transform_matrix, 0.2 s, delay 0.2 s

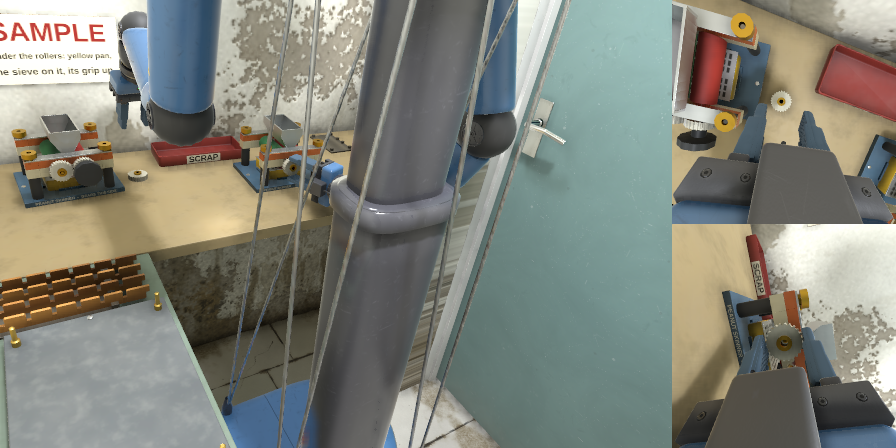R 367 -112 75, 93 38 0, 0 0 100, 42. L 557 211 153, 37 5 -93, 15 -99 0, 40. Base. Camera -563 411 572, 70 -50 -51, -52 -85 12
right matrix: -0.376 -0.004 0.926 0.367 0.927 -0.001 0.376 -0.112 0.000 1.000 0.004 0.075; gripper: 0.042
left matrix: 0.917 0.150 0.369 0.557 0.140 -0.989 0.054 0.211 0.373 0.002 -0.928 0.153; gripper: 0.040
base: 0.000 0.000 0.000

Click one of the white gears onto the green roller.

right matrix: -0.377 -0.003 0.926 0.373 0.926 -0.002 0.377 -0.111 0.001 1.000 0.003 0.076; gripper: 0.032
left matrix: 0.917 0.150 0.369 0.557 0.141 -0.989 0.054 0.211 0.372 0.003 -0.928 0.153
